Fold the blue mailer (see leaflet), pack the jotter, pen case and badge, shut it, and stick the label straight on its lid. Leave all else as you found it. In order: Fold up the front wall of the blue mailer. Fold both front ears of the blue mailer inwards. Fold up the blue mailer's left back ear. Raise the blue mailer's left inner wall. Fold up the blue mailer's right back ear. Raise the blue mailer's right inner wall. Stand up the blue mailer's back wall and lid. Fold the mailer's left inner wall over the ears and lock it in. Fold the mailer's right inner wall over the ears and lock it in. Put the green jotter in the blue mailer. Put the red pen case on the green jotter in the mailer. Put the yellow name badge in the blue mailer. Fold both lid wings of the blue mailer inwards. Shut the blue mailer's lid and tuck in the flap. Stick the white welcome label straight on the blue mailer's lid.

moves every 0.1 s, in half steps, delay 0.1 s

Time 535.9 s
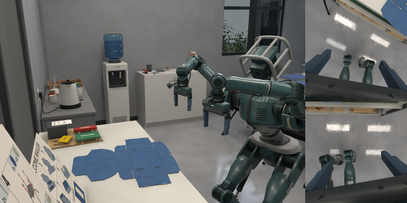C515 R542614637499600500446500584110e571557706 L568609531499600500445500584110e641567521

hold
R500496500 L500496500
R500486500e500486500 L500486500e500486500
R500472500e500472500 L500472500e500472500
R500460500e500460500 L500460500e500460500
R500452500e502456499 L500452500e500456503
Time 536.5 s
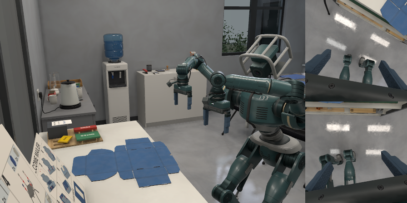C515 R542610637499600500446500584110e572552706 L568605531499600500445500584110e641562522

R500448500e502454499 L500448500e500454503
R500450500e502456499 L500450500e498456501
R500456500e500458500 L500456500e500458500
R500460500e500458500 L500462500e500458500
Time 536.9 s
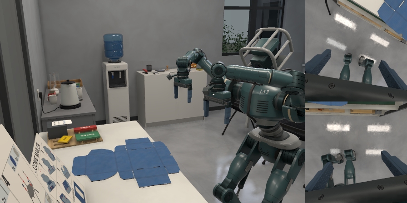C515 R542600637499600500446500584110e572543706 L568594531499600500445500584110e641552522

R500460500e500458500 L500462500e500458500
R500460500e500458500 L500458500e500458500
R500458500e500458500 L500456500e500458500
R500460500e500458500 L500458500e500460500
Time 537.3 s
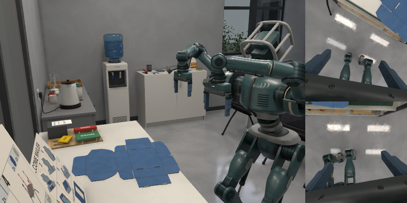C515 R542590637499600500446500584110e572534706 L568585531499600500445500584110e641544522

R500460500e498460501 L500462500e499460498
R500458500e498458501 L500460500e500458500
R500458500e500456500 L500458500e500456500
R500460500e500456500 L500458500e500458500
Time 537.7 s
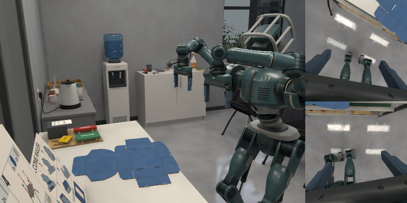C515 R542582637499600500446500584110e572525706 L568577531500600500445500584110e641535522

R500468500e498460501 L500468500e500462497
R500482500e497472502 L500482500e502472496
R500494500
hold
